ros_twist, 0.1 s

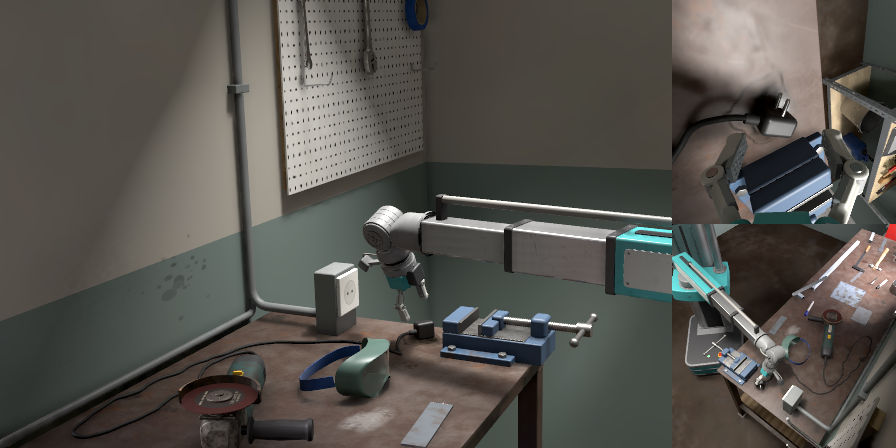R 751 374 66, 18 -36 -92, 52 -76 40, 60. Camera -863 996 618, 94 -27 -21, -28 -96 -4

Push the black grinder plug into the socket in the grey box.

twist: {linear: {x: -0.009, y: -0.028, z: -0.033}, angular: {x: 0.69, y: -0.21, z: -0.59}}
gripper: {position: 0.060}
